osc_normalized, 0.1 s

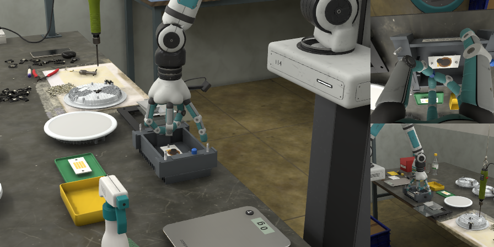R 450 -119 72, 4 2 -100, 87 48 5, 7, tips 0 -11 132, 88 -29 146, 7 9 131, -7 10 132, -88 -29 146. Camera 1080 1187 716, -42 -82 -39, -89 46 0

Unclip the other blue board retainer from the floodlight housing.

[-0.012, -0.033, 0.029, -0.002, 0.009, 0.000, 1.00, 0.000, 0.000, 0.000, 0.000, 0.000, 0.000, 0.000, 0.000, 0.000, 0.000, 0.000, 0.000, 0.000, 0.000, 0.000]
